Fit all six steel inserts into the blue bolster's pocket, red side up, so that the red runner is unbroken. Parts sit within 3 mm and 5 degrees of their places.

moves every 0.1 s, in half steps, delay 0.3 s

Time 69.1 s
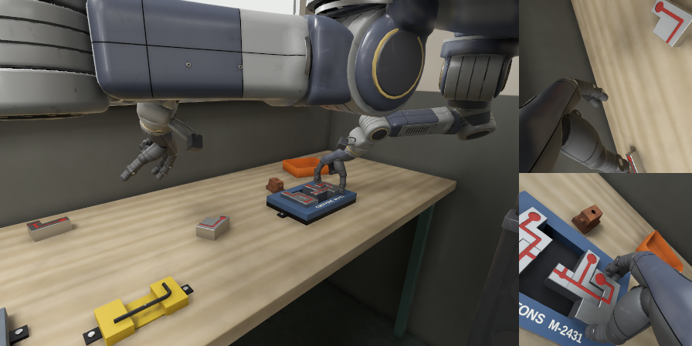C519 R556582465502600502435499576071t514504625i523590626m506591625r490543556l478542551e651527457 L436553401436577502469476408088t515505625i524401625m506402625r490460566l478461559e461496300

Rt500498500i499503500m500503500 L524514502498530487500t500500499i500502500m500502500l501500500
R503496497t500497500i500504500m500504500 L523514504496532486500t500498500i500503500m500503500
R501488498t500492500i500506501m500507500r500500503l500498504 L525514505496532486500t500499499i500502499
R502478501t500494500i501506500m500504500r500499504l500499503 L525514505496532486500t500496500i500503500
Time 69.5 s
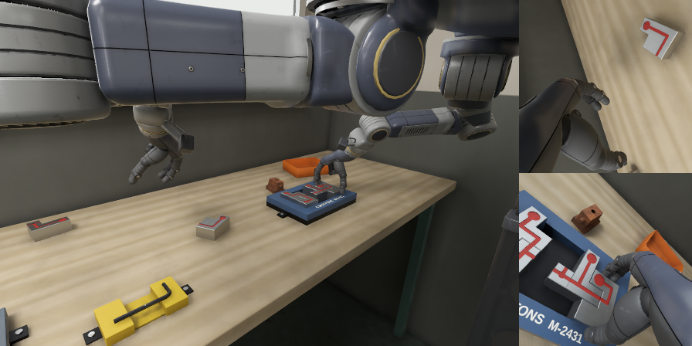C519 R556582465501600503435499576077t515501624i523593626m506593625r490543556l478542551e651527456 L439555402443581511453478415072t515496625i524409626m506409625r490460566l479461559e461497299

R508464509503500500500i500501500r500498507l501498506e502474513 L525514505495532488500t500486500i500505500m500506499r500500499l500500499e490520521
R516454521505500497500i500498499 L525514505493532486500t500499500i500501500m500501500r500500501l500500501e488514526
R526456543511500493500t500501500i500501499r500501503l500500503 L525514505492532488500m500499500
R536464562515500492500i501504498r500500502l500500502 L525514505492534488500r500500501l500500501
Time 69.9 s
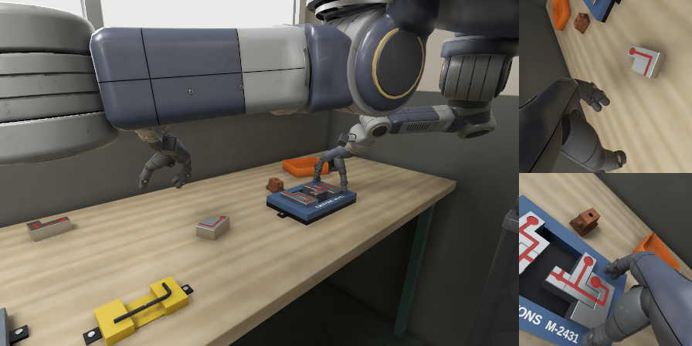C519 R556579466502600503435499576090t514494624i523599626m506599626r490542559l478540554e651526457 L445559404455587521432482429067t515494624i524412625m506412625r490460566l479461559e461503301

R544470577519500490500i501504498r500500502l500500502 L525516505492534488500
R548474583522500490500i501504498e526454488 L526516506491532489500
R548474583522502490500i500504498 L525514508489532491500
R548476583520502488500i500504498r500499501 L523514507489532491500
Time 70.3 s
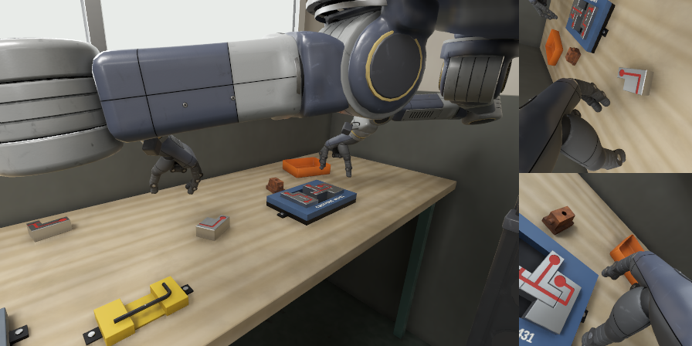C519 R562570477507599512434495575086t515495625i523594628m506598625r490541564l478540558e655517458 L451563405470592525414486450066t515493624i524412625m506413625r490460566l479461560e458507307

R548476583520500488500i500505498 L523516507487532491500e486498554
R548474583522500490500i500505498 L525516508487532491500e487496555
R548474583522502490500i500505498 L525514508487532494500e490498555
R546476584523502488500i501504498 L526516506487530494500e493500554
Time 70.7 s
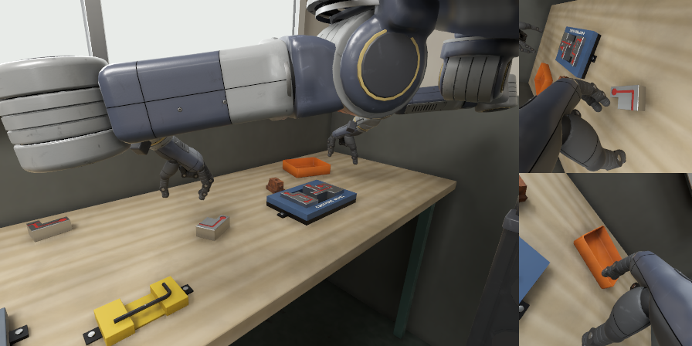C519 R573564497515595527434489575086t515495625i523594628m506598625r490540566l478539559e661508455 L456566407483596523404490474066t515494624i524412625m506412625r490460566l478461560e455509316

R548476583523500488500i501504498 L525516508487532494500e495500561
R548476583520500488500i501504498 L525516508485532495500e498500561
R546476579520500488500i500504498 L525516508487532497500e499500565
R541478572519500490500i500504498 L525516508487532497500
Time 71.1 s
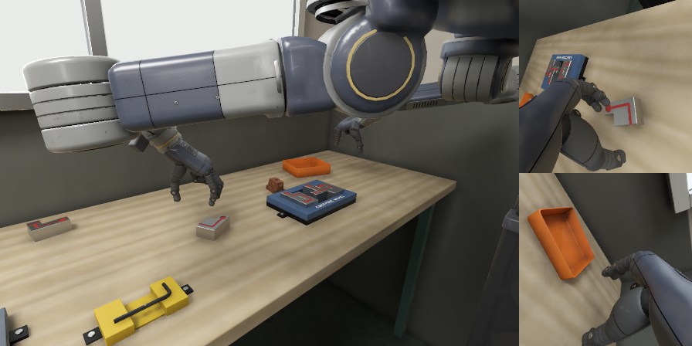C519 R584559516523587543433483573086t515495625i523594628m506598625r490540566l478539559e664503453 L462570409493598516400494499066t515494624i524412625m506412625r490460566l478461560e453508328

R531484553514500493500i500504498 L526514506486530498500
R518488534511500496500i500504498e496496505 L525514505487528500500
R508492515i500504498e497500503 L517510504490522499500
Ri501505498e499504502 L511506502494514500500
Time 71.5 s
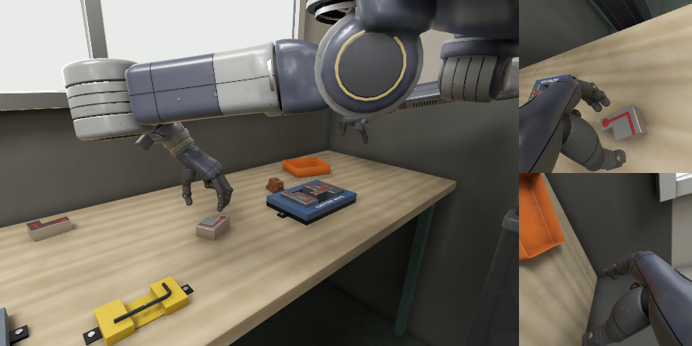C519 R593554534530579554432478570086t515495625i523594628m506598625r490540566l478539559e664500452 L468574411499600507403498524066t515494624i524412625m506412625r490460566l478461560e453509342

R501498496i501505498 L506502500497506500500
Ri501505498
Ri500504498
Ri500504498
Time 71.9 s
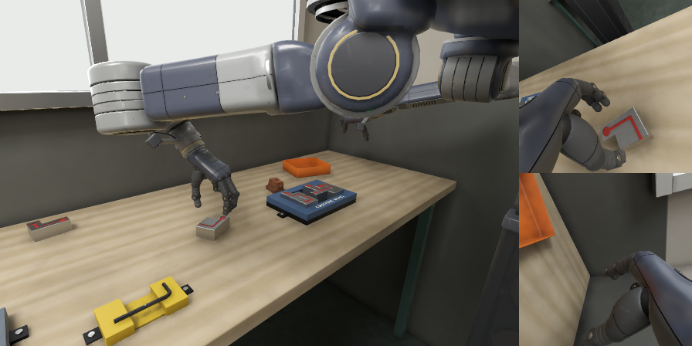C519 R595553537531576557432476569086t515495625i523594628m506598625r490540566l478539559e664500453 L471576412500600500407500538066t515494624i524412625m506412625r490460566l478461560e454509352

Ri500504498 L500500497
Ri500504498 L500506497
Ri500504498 L500514500
Ri501504498 L500524500
Ri501504498 L501532498t500496500i500504500m500504500
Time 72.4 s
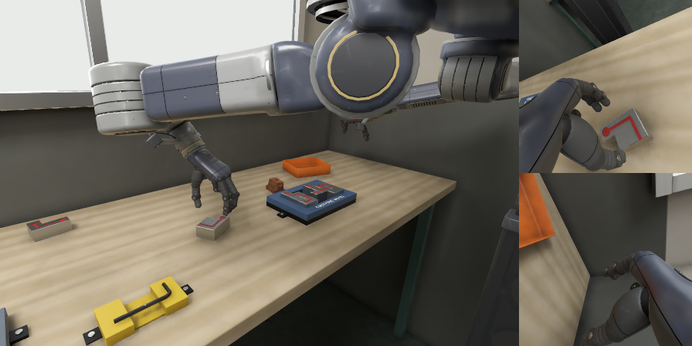C519 R595553537531576557432476569086t515495625i523594628m506598625r490540566l478539559e664500452 L471576411500600500407500538066t515494624i524412625m506412625r490460566l478461560e455509352

Ri501504498 L501534498t500495500i500505500m500505500
Ri500504498 L500530500t500495500i500505500m500505500e506512505
Ri500505498 L501520498t500495500i500505500m500505500e503504505
Ri500505498 L500512497t500496500i500505500m500505500
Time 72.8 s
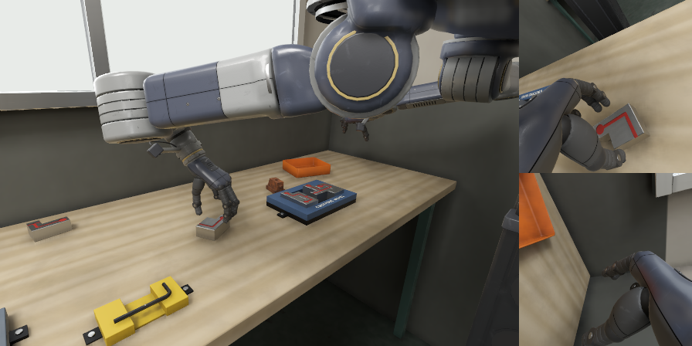C519 R595553537531576557432476569086t515495625i524594628m506598625r490540566l478539559e664500452 L471582412500600500407500538063t515492624i524414625m506414625r490460566l478461560e455512353

Ri500505498 Lt500496500i500505500m500505500
Ri500504498 Lt500496500i500505500m500505500
Ri501504498 Lt500496500i500499500m500499500
Ri501504498 Lt500493499i500503499m500503499r500500499l500500499
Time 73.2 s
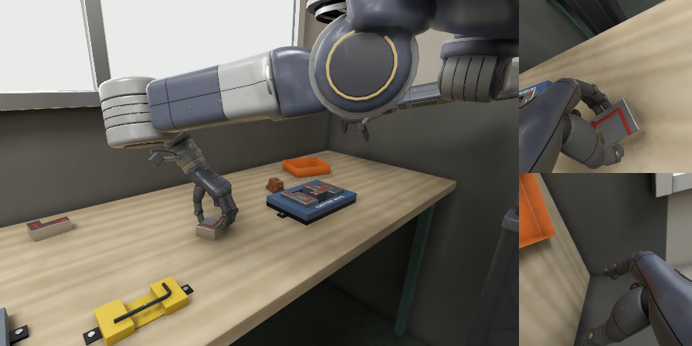C519 R595553537531576557432476569086t515495625i523594628m506598625r490540566l478539559e664500452 L471587412500600500407500538051t515486624i524420625m506420625r490460566l478461560e456514354

Ri501504498 Lt501477495i499512498m500511497r500500497l500500497
Ri500504498 Lt503464489i498521496m500520494l501500497
Ri500504498 Lt504460487i498523496m500522494r500500497
Ri500504498 Lt504460486i498524495m499523493r500500497l501499497
Ri500505498 Lt504459486
Ri500505498 L500488497502496501500r500500497
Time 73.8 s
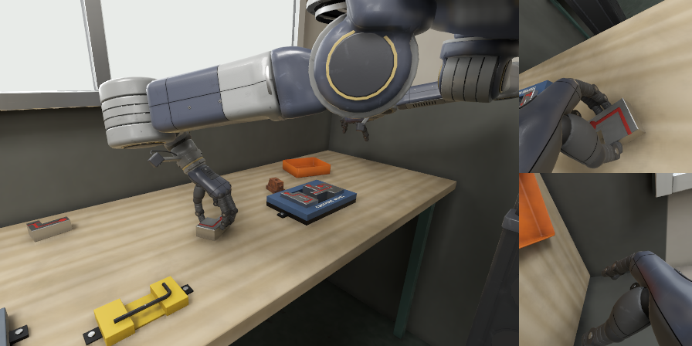C519 R595553537531576557432476569086t515495625i524594628m506598625r490540566l478539559e664500452 L471587412500600500407500538046t515482624i524422625m506422625r490460564l478461558e456514354

Ri501505498 L500476497502494501500t504459485r500499497l500500498
Ri501504498 L501454498500490500500
Ri501504498 L506438500500486500500t504458485r500499497l500499498e492472485
Ri500504498 L512436505500480500500e492474488
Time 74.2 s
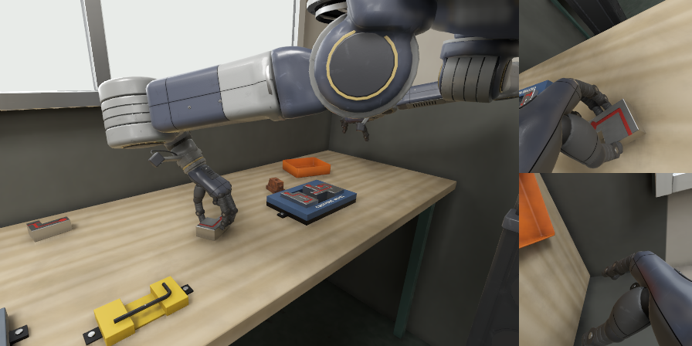C519 R595553537531576557432476569086t515495625i523594628m506598625r490540566l478539559e664500452 L471586412500600500407500536045t515483625i524423625m506423625r490460561l479460555e456514353

Ri500504498 L516450509501474498500e493482486
Ri500504498 L524468515501468498500r500499499l500499498e496494486
Ri500504498 L527480518498464499500e498498487
Ri500504498 L531486519498464499500e499502489
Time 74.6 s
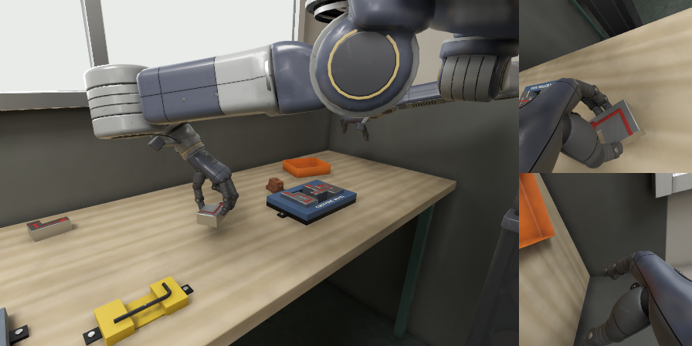C519 R595553537531576557432476569086t515495625i524594628m506598625r490540566l478539559e664500452 L472576413499600500404499526045t515483625i524423625m506423625r490459558l478459552e454509350

Ri501504498 L531486519500464500500m500521493r500499499e499504486
Ri501504498 L531484519501464498500e498498487
Ri501505498 L531486519501466498500
Ri500505498 L530486520500466500500
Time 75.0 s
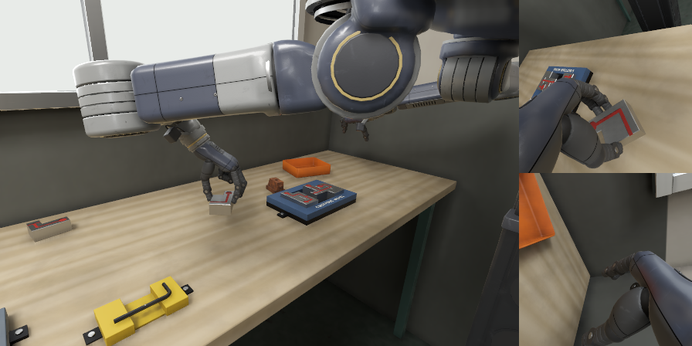C519 R595553537531576557432476569086t515495625i523594628m506598625r490540566l478539559e664500452 L478572417500600499400500501045t515483625i524423625m506423625r490458557l478458551e453509346

Ri500505498 L530486520500464500500
Ri500504498 L531486519500464500500
Ri500504498 L531486519500464500500e498490493
Ri500504498 L531490519501464498500e498486496
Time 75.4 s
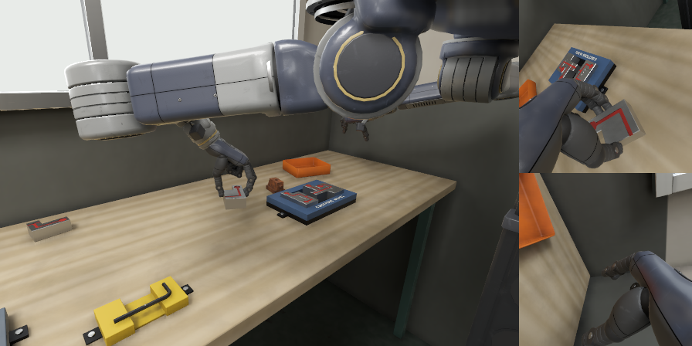C519 R595553537531576557432476569086t515495625i524594628m506598625r490540566l478539559e664500452 L484570422500600500403500474045t515483625i524423625m507423625r490457556l478458551e453509343

Ri501504498 L528494519502464501500e498486499
Ri501504498 L528494519500464500500e497480503
Ri501504498 L531494519500464500500e498476509
Ri500504498 L531494519500464500500e500476516
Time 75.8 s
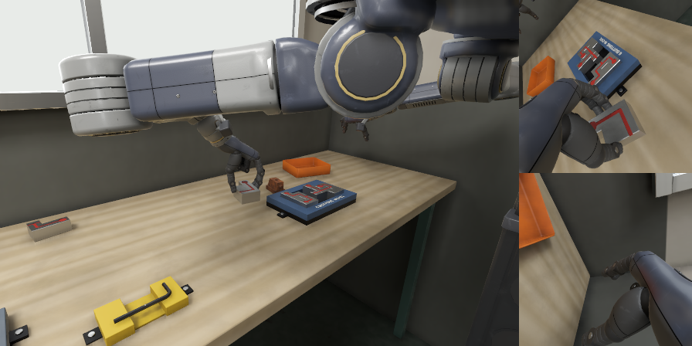C519 R595553537531576557432476569086t515495625i523594628m506598625r490540566l478539559e664500452 L491568427500600500414500449045t515483625i524423625m507423625r490457556l478458551e453507341

Ri500504498 L530492520501464498500e500468518
Ri500505498 L531494519501464498500e501460527
Ri500505498 L531494519500464500500e506456536
Ri500505498 L530494520500464500500e509450542
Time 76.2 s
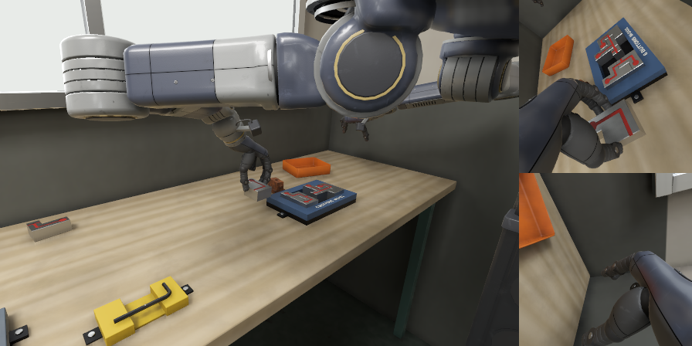C519 R595553537531576557432476569086t515495625i524594628m506598625r490540566l478539559e664500452 L497568431499600499431499427045t515483625i524423625m507423625r490457556l478458551e452502343

Ri501504498 L530494520501464498500e512452544
Ri501504498 L531494519501464498500
Ri501504498 L533494517501464498500
Ri500504498 L530494518501462498500
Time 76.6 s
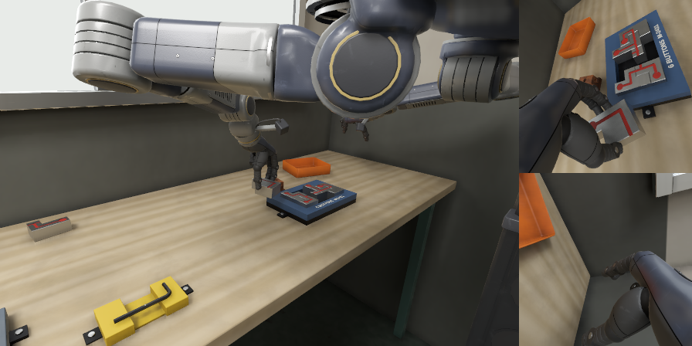C519 R595553537531576557432476569086t515495625i523594628m506598625r490540566l478539559e664500452 L504568436499600499453499412045t515483625i524423625m507423625r490457556l478458551e453492350

Ri500504498 L530494518500462500500e513520543
Ri500504498 L529494522500462500500e518522550
Ri500504498 L530496520501464498500e519524548
Ri500504498 L530496520503464500500e525522553
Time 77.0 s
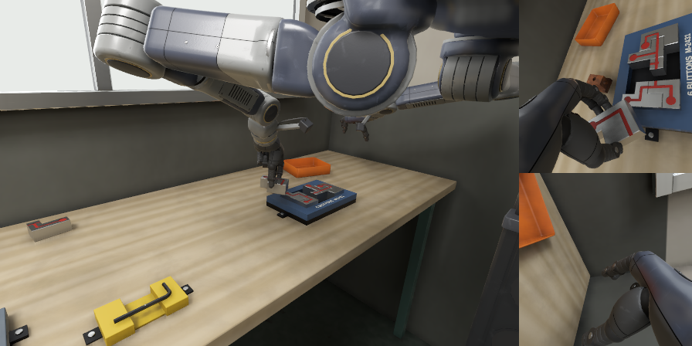C519 R595553537531576557432476569086t515495625i524594628m506598625r490540566l478539559e664500452 L511568441500600499479499402045t515483625i524423625m507423625r490457556l478458551e456489360

Ri500505498 L530496518502464501500e528524556
Ri501505498 L530496518500464500500e533522557
Ri501505498 L528498519501464498500e537516555
Ri501504498 L528498519503464500500e543510555
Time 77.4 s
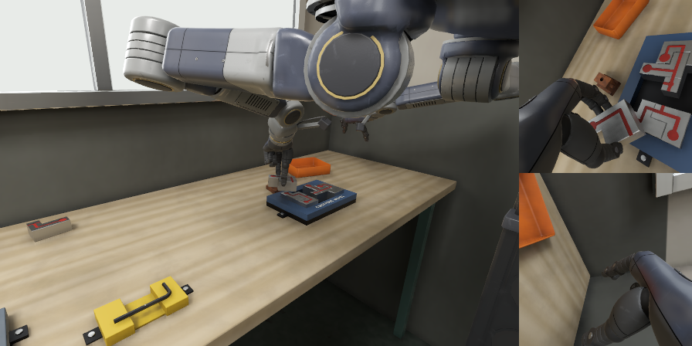C519 R595553537531576557432476569086t515495625i523594628m506598625r490540566l478539559e664500452 L517569446500600499506499400045t515483625i524423625m507423625r490457556l478458551e461494371

Ri500504498 L528496519502464501500
Ri500504498 L531498519500464500500
Ri500504498 L530502518500466500500
Ri500504498 L525506516500468500500t505458484
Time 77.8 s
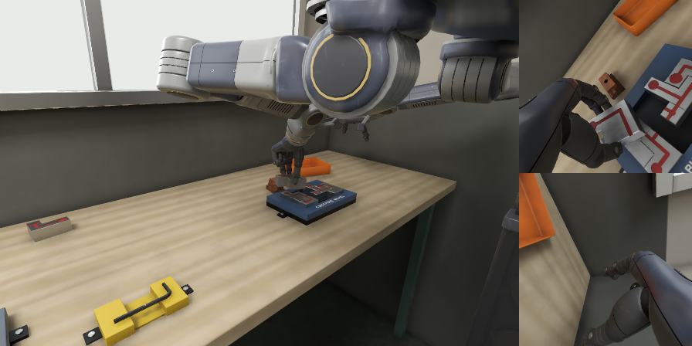C519 R595553537531576557432476569086t515495625i524594628m506598625r490540566l478539559e664500452 L524569451500600500534500406045t515483625i524423625m507423625r490457556l478458551e469498383

Ri501504498 L521508513501472498500
Ri501504498 L515506507503480500500e530508523
Ri501504498 L509504502502488501500e521504515
Ri500505498 L503498500500494500500e513502509
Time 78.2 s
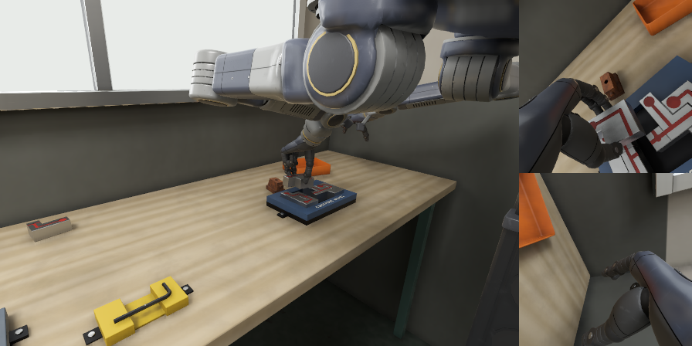C519 R595553537531576557432476569086t515495625i523594628m506598625r490540566l478539559e664500452 L530571456500600499557499418045t515483625i524423625m507423625r490457556l478458551e479503394

Ri500505498 Le502498501
Ri500505498
Ri500504498
Ri500504498
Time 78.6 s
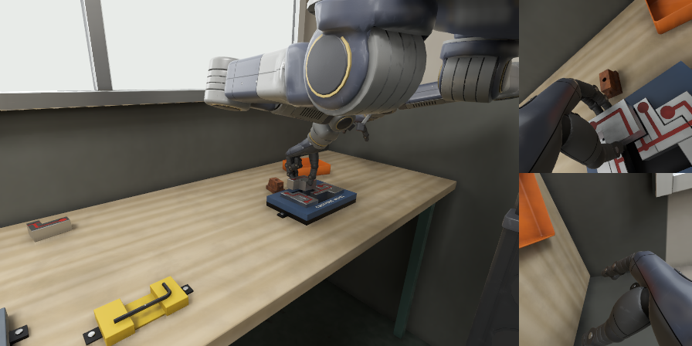C519 R595553537531576557432476569086t515495625i524594628m506598625r490540566l478539559e664500452 L532573457500600499566500425045t516483624i524423625m507423625r490457556l478458551e484504397

Ri500504498
Ri501504498
Ri501504498 L500492497
Ri501504498
Ri500504498
Ri500504498
Ri500505498
Ri500505498 L500496497504500498500
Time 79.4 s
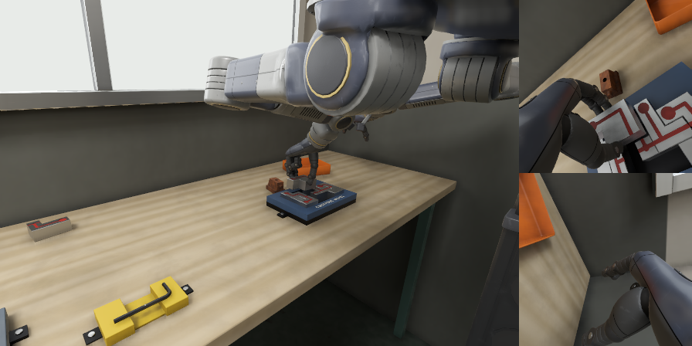C519 R595553537531576557432476569086t515495625i523594628m506598625r490540566l478539559e664500452 L532573457500600499566499425045t516483624i524423626m507423625r490457556l478458551e484504397

Ri501505498 L497498497510500495500
Ri501504498 L497500497508502494500
Ri501504498 L498500496
Ri500504498 L501502496501500498500
Ri500504498 L503506497
Ri500504498 L500506497
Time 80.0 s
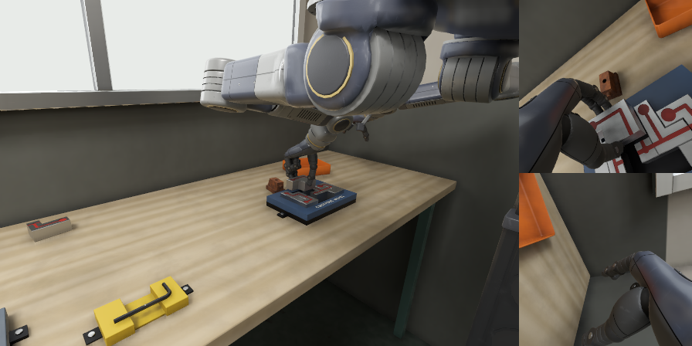C519 R595553537531576557432476569086t515495625i524594628m506598625r490540566l478539559e664500452 L532574458503600503565501424045t516483624i524423626m507423625r490457556l478458551e482505396

Ri500504498 L501502496
Ri500504498 L500502494
Ri500504498 L500504494
Ri501505498 L500504497
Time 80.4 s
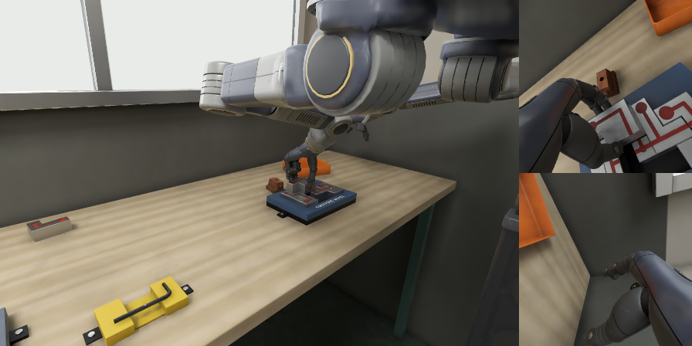C519 R595553537531576557432476569086t515495625i523594628m506598625r490540566l478539559e664500452 L532576458504600504565501424045t516483624i524423625m507423625r490457556l478458551e482507395

Ri501505498 L501506496e503498503
Ri501505498 L500508497
Ri500504498 L500510497
Ri500504498 L498510496
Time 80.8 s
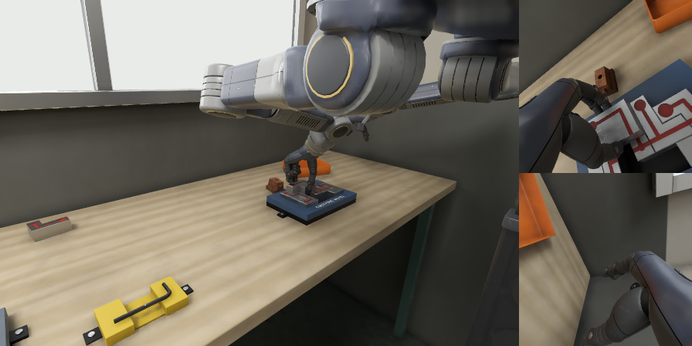C519 R595553537531576557432476569086t515495625i523594628m506598625r490540566l478539559e664500452 L532578457504600504565500424045t516483624i524423626m507423625r490457556l478458551e482508395

Ri500504498
Ri500504498
Ri500504498
Ri501504498
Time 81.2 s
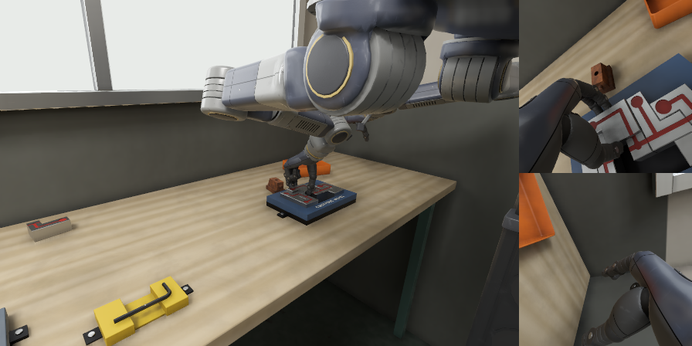C519 R595553537531576557432476569086t515495625i523594628m506598625r490540566l478539559e664500452 L532582457504600504565500424045t516483624i524423626m507423625r490457556l478458551e483509395

Ri501504498 L500498497t501478495i499512498m499511497
Ri501504498 L500500500t501500500i500501500m500501500
Ri500505498 Lt500501500i500498500m500499500
Ri500505498 L500496497t500502500i500497500m500497500
Ri500505498 Lt500502500i500496500m500496500
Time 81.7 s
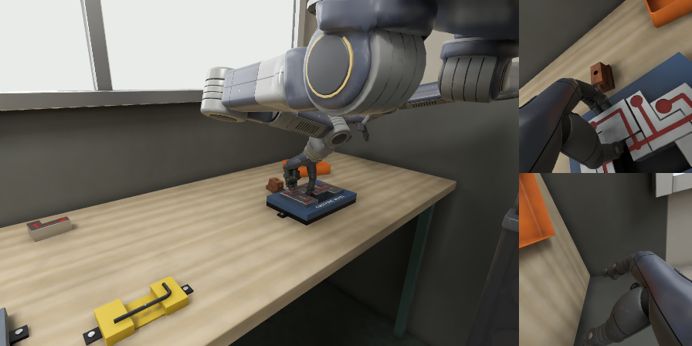C519 R595553537531576557432476569086t515495625i524594628m506598625r490540566l478539559e664500452 L532582457504600504565500424046t516484624i524423626m506423625r490457556l478458551e483510395

Ri500504498 Lt500508499i500493500m500492500r500501502l500501501
Ri500504498 L500496497t499508500i500493500r500503503l501502505
Ri501504498 L500486497t499505500i500497500m500497500r500502506l500501504
Ri501504498 L501470496t499500500r500501504l501502504
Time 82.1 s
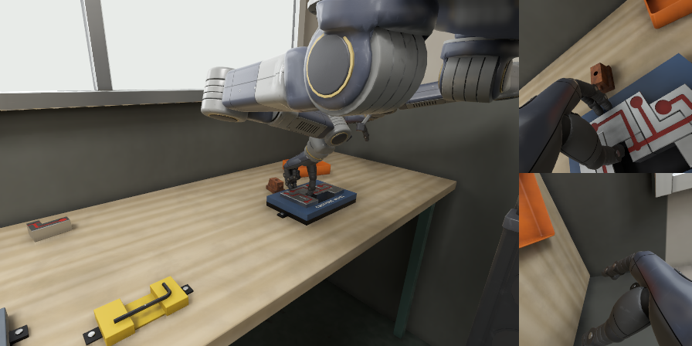C519 R595553537531576557432476569086t515495625i523594628m506598625r490540566l478539559e664500452 L532582457504600504565501424053t516488624i524419626m507419625r490458556l478458551e483510395

Ri501504498 L501452496r500500503l500501504e494472500
Ri500504498 L500438497t500498500r500500502l501501504e496466502
Ri500504498 L500434497r500500502l500500503e493462499
Ri500504498 L500440497r500500502
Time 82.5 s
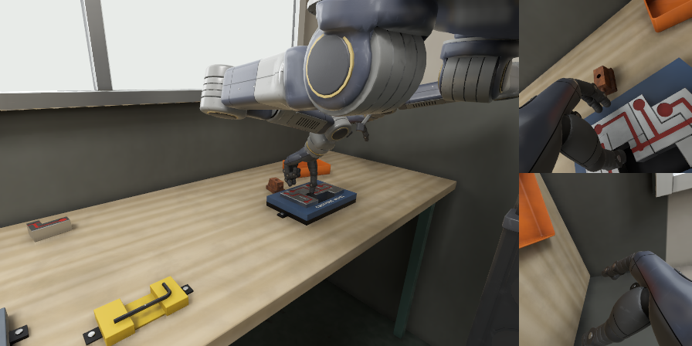C519 R595553537531576557432476569086t515495625i524594628m506598625r490540566l478539559e664500452 L532577457504600504565501424064t515493624i524415626m507415625r490460562l479461555e482508395

Ri500505498 L500456497r500500502l500500501
Ri500505498 L500476497r500500502
Ri501505498 L500488497
Ri501504498
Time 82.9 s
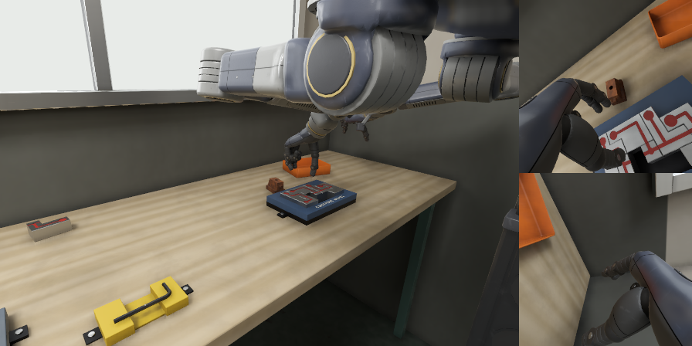C519 R595553537531576557432476569086t515495625i523594628m506598625r490540566l478539559e664500452 L532564457504600504565501424062t515492624i524415626m507415625r490460564l478461559e481501395

Ri501504498
Ri500504498
Ri500504498
Ri500504498
Ri500504498 B502505500
Ri500504498 B506515500
Ri501504498 B510526500
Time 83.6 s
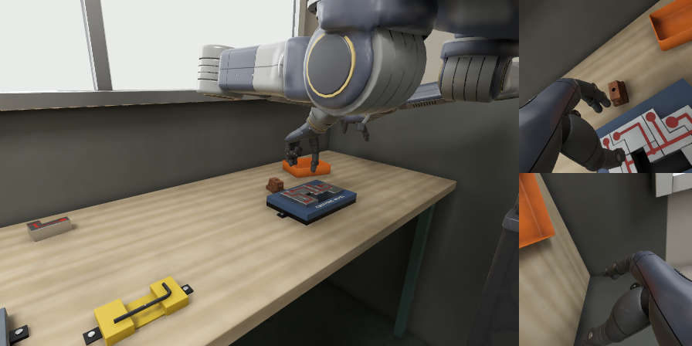C519 R595553537531576557432476569086t515495625i523594628m506598625r490540566l478539559e664500452 L532562457504600504565501424062t515492624i524415626m507415625r490460566l479461559e481499395

Ri501505498 B513536500
Ri501505498 B516544501
Ri500505498 B519551501
Ri500504498 B521556500
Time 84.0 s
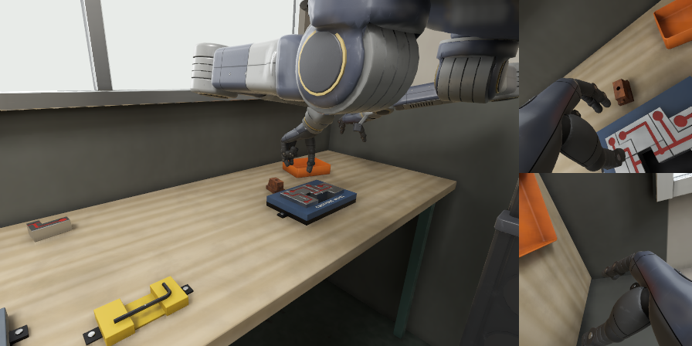C519 R588553535531577556432476569086t515495625i523594628m506598625r490540566l478539559e654500449 L525562455503600504565501424062t515492624i524415626m507415625r490460566l479461559e470499391

Ri500504498 B522559500
Ri500504498 B523560501
Ri500504498 B523560501
Ri501504498 B522558500
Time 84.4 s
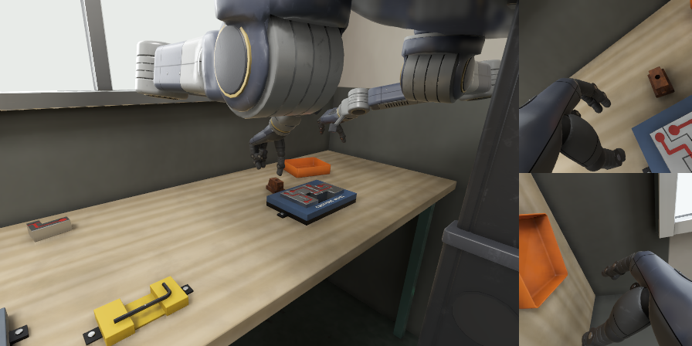C519 R567553527531576557432476569086t515495625i523594628m506598625r490540566l478539559e636500443 L504562447504600504565501424062t515492624i524415626m507415625r490460566l479461559e452499384

Ri501504498 B520554500
Ri501504498 B518548501
Ri500504498 B515540501
Ri500504498 B512532500
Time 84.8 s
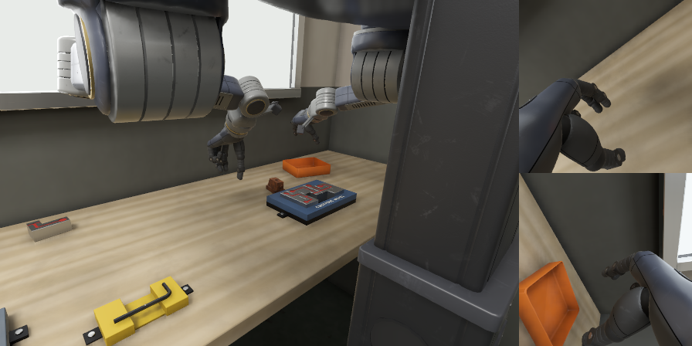C519 R540553517531576557431476569086t515495625i523594628m506598625r490540566l478539559e610500433 L477562437504600504565501424062t515492624i524415626m507415625r490460566l479461559e426499375

Ri500505498 B508522500
Ri500505498 B504511500
Ri500505498
Ri501504498
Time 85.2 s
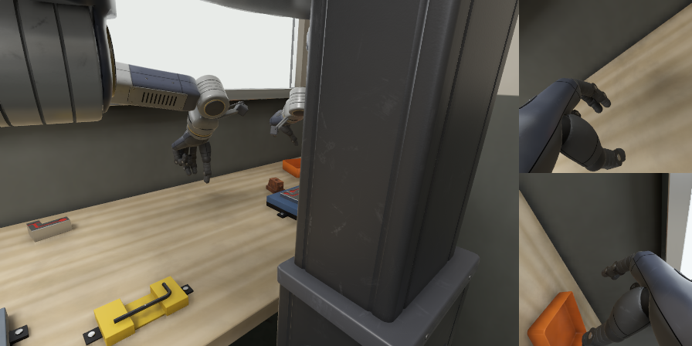C519 R521553510531576557431477569086t515495625i523594628m506598625r490540566l478539559e591500426 L458562430504600504566501425062t515492624i524415626m507415625r490460566l479461559e408499368

Ri501504498
Ri501504498
Ri500504498
Ri500504498 L495500496
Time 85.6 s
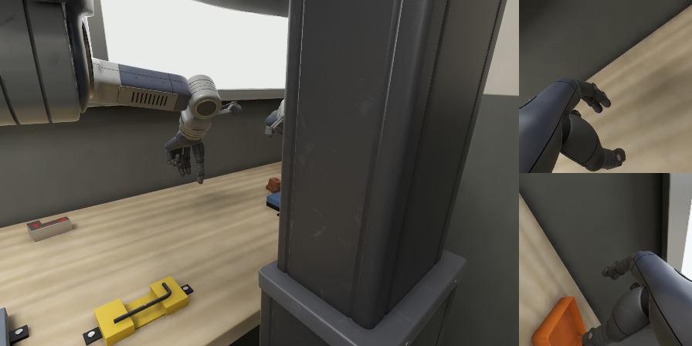C519 R519553509531576557431476569086t515495625i523594628m506598625r490540566l478539559e588500425 L456562429504600504566501424062t515492624i524415626m507415625r490460566l479461559e405499367

Ri500504498
Ri500504498
Ri500505498
Ri501505498
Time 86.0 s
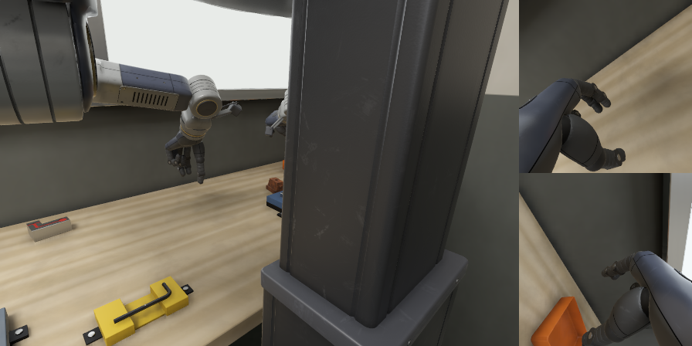C519 R518553510531576557431476569086t515495625i523594628m506598625r490540566l478539559e588500425 L456562429504600504566501425062t515492624i524415626m507415625r490460566l479461559e405499367

Ri501505498 L494500495500502500500
Ri501504498 L484502491499508502500
Ri500504498 L469504487497516503500t500508500i499492500m500492500
Ri500504498 L453506481496526505500t500515500i499485500m500485500
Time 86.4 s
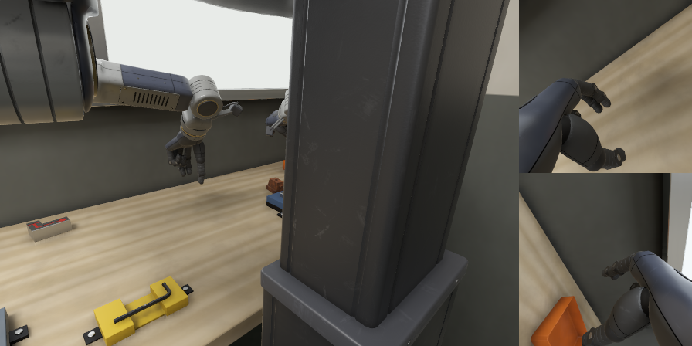C519 R519553510531576557431476569086t515495625i523594628m506598625r490540566l478539559e588500425 L456562430504600504566501424062t515492624i524415626m507415625r490460566l479461559e405499367

Ri500504498 L440508477498532506500i500487500e445486444
Ri500504498 L434510475498534506500
Ri500504498 L433510474496534507500i500498500
Ri501504498 L433510474496534507500
